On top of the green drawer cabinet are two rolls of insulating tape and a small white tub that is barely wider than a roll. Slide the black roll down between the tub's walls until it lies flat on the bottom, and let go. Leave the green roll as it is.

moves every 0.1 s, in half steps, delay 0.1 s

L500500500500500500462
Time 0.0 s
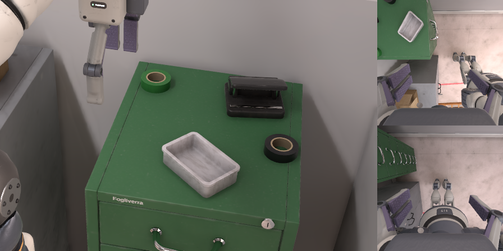C537 R469636337500600500484500401120e446595276 L485612428500600500484500401120e449585380

L509506505500498498500
L524518515501494494500
L543532529501488490500
L559546543504484486500
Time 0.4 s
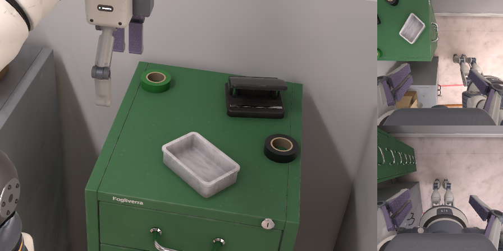C537 R469636337500600500484500401120e446595276 L488614430502600500486500401114e450585381

L573554551504480484500
L580558555504478482500
L582560556504478480500e543526525
L584560558506478479500e543530525
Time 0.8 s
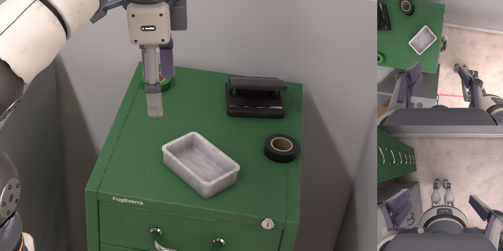C537 R469636337500600500484500401120e446595276 L503625440512599503500503400082e456589386

L582560558506478479500e541530527
L582560556504478478500e539532531
L584558558504478478500
L584560558506478479500
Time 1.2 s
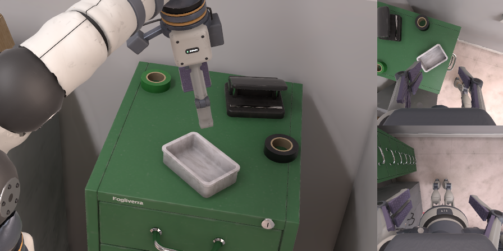C537 R469636337500600500484500401120e446595276 L519637451523597508516504401082e465595392

L584560558506478479500
L582560558506478479500
L582558558504478480500
L582560558504476478500
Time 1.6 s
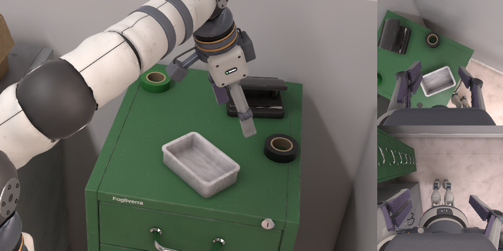C537 R469636337500600500484500401120e446595276 L536649462533593515531504405082e473603401

L578562553504478478500
L573564551506478479500
L562558541506482483500
L547548532504486484500
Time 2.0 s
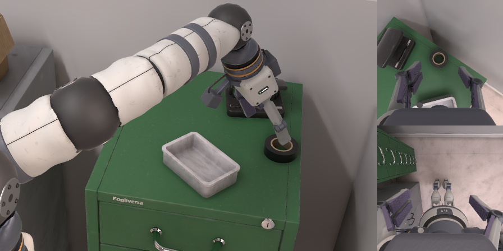C537 R469636337500600500484500401120e446595276 L551661472541588523545502411082e479615410

L530534522503492488500
L519522512503494492500
L511510505
L504504502
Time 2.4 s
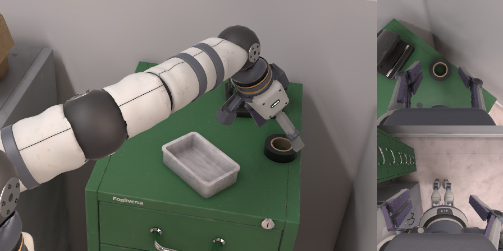C537 R469636337500600500484500401120e446595276 L556668476545585527551500414082e481622414

hold
hold
hold
L502510500e504510496
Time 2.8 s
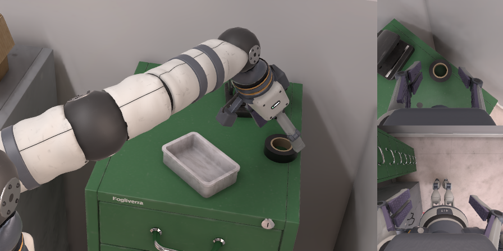C537 R469636337500600500484500401120e446595276 L556668476545585527551500414082e481622414

L504522502
L506530505
L506530505
L504522502
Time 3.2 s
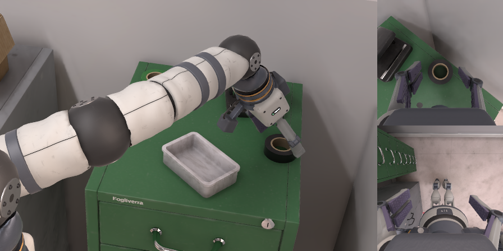C537 R469636337500600500484500401120e446595276 L557672476545585527551500414082e482625414

L502514502
hold
hold
hold
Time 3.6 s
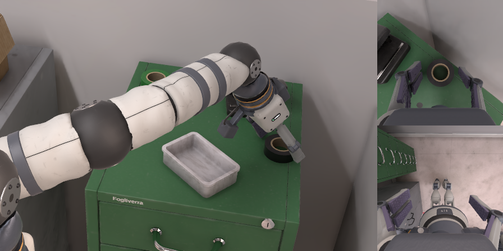C537 R469636337500600500484500401120e446595276 L558675477545585527551500414082e483627414

L500500500500500500468
hold
hold
hold
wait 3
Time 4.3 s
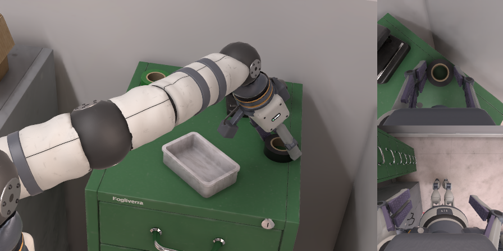C537 R469636337500600500484500401120e446595276 L558675477545585527551500414061e483627414

hold
L500492500
L500478500
L496458498
L491440495
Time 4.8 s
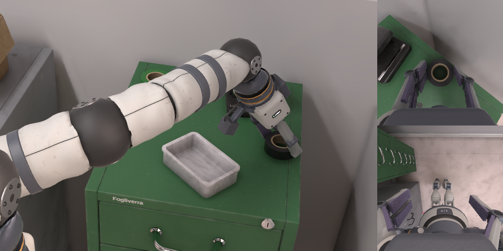C537 R469636337500600500484500401120e446595276 L557672477545585527551500414061e482626415

L475436487500498500500
L450444478500494500500e491444439
L427462468500494500500
L412482460500492502500
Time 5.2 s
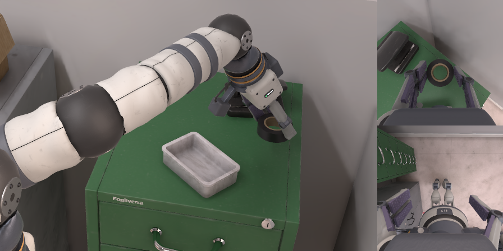C537 R469636338500600500484500401120e446595276 L551660474546584528552500415061e480617409

L406496457500492504500
L406502457500492504500
L410502460498492504500e470464432
L418502462498492504500e473474440
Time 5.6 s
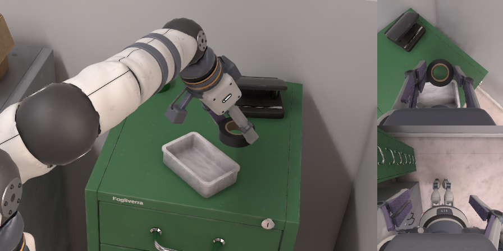C537 R469636337500600500484500401120e446595276 L532659466545584531557500418061e474605391

L435508470e479484455
L454518481500496504500
L473524489
L489522495
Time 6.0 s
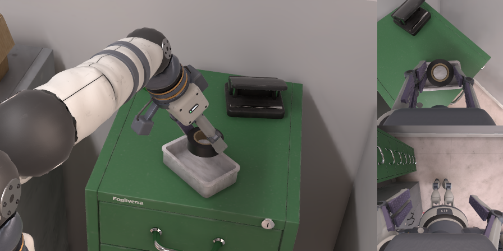C537 R469636337500600500484500401120e446595276 L520661461543585532560500420061e469601382

L496514498
hold
hold
hold
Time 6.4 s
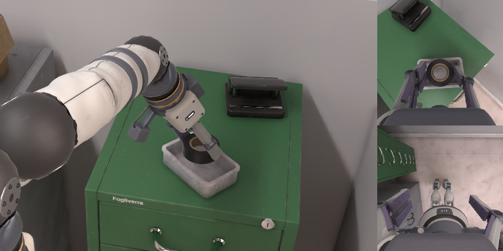C537 R469636337500600500484500401120e446595276 L520663460542585532560500420061e469601381

L500504500
L500508500
L500510500
L500512498
L500512498
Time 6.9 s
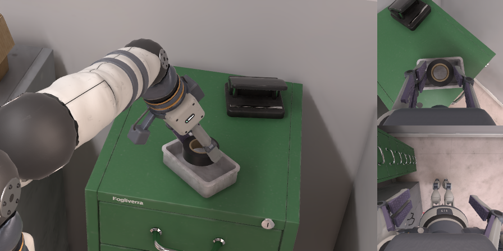C537 R469636337500600500484500401120e446595276 L520665460542585532560500420061e470601381

L500512500
L500510500
L500510500
L500510500
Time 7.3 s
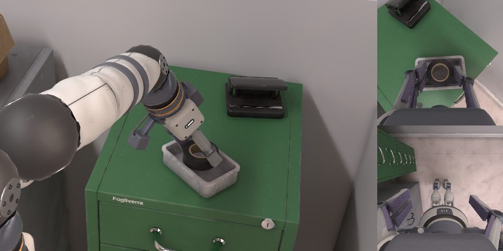C537 R469636337500600500484500401120e446595276 L520667460542585532560500420061e470602382

L500512500
L500512500
L498512500
L498510500
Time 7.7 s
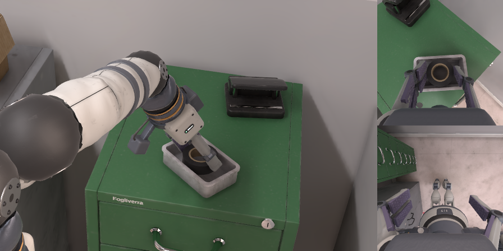C537 R469636337500600500484500401120e446595276 L520670460542585532560500420061e470602382

L500510500
L500510500
L500512500
L500512500
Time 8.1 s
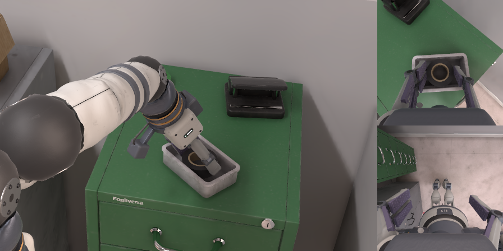C537 R469636337500600500484500401120e446595276 L519672460542585532560500420061e471603382

L500510500
L500510500
L500510498
L500508498
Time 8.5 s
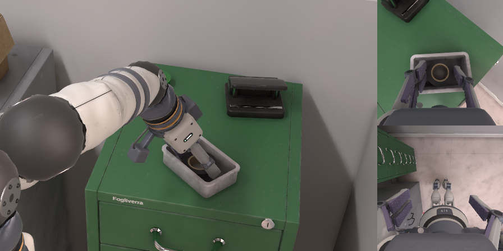C537 R469636337500600500484500401120e446595276 L520674460542585532560500420061e471603383

L500500500
hold
hold
hold
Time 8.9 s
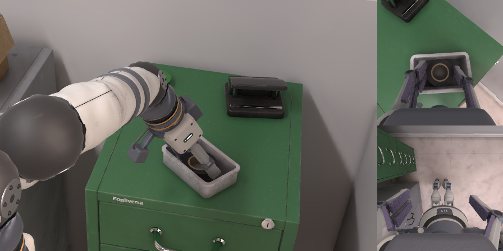C537 R469636337500600500484500401120e446595276 L520674460542585532560500420061e471603383

hold
hold
L500500500500500500513
hold
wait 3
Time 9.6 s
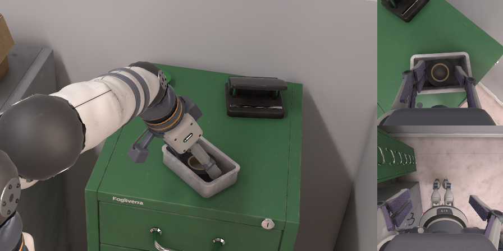C537 R469636337500600500484500401120e446595276 L519674460542585532560500420073e471603383

hold
L500494500
L500478500
L500456498
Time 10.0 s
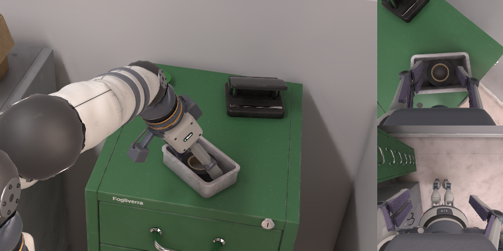C537 R469636337500600500484500401120e446595276 L519673460542585532560500420074e471603383

L498434498
L491418495
L476412485e471478473
L463416476
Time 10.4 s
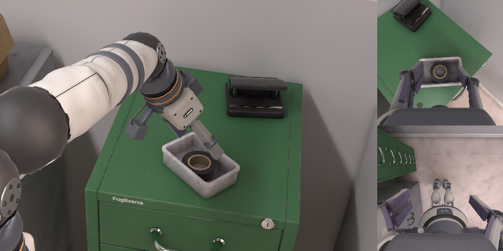C537 R469636337500600500484500401120e446595276 L518659459542585532560500420074e468599381

L459430473
L464446478
L474464483
L481476488
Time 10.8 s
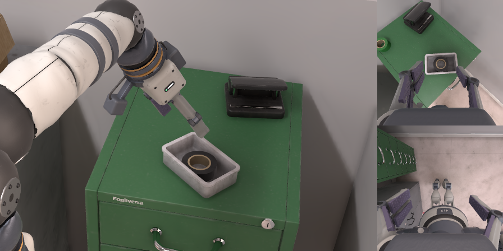C537 R469636337500600500484500401120e446595276 L511646455543585532560500420074e461595375

L491488493
hold
hold
hold
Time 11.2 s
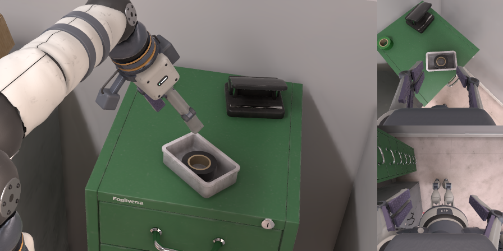C537 R469636337500600500484500401120e446595276 L509644454542585532560500420074e458594373

hold
hold
hold
hold
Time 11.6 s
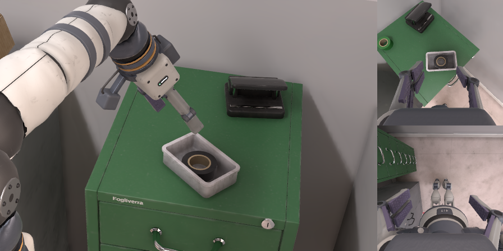C537 R469636337500600500484500401120e446595276 L509644454542585532560500420074e458594373

hold
hold
hold
hold
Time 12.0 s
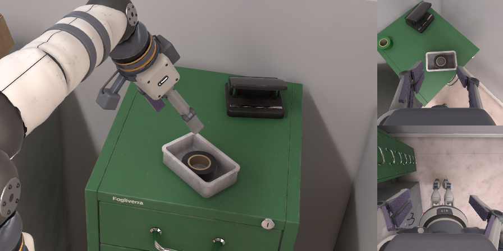C537 R469636337500600500484500401120e446595276 L509644454542585532560500420074e458594373

done
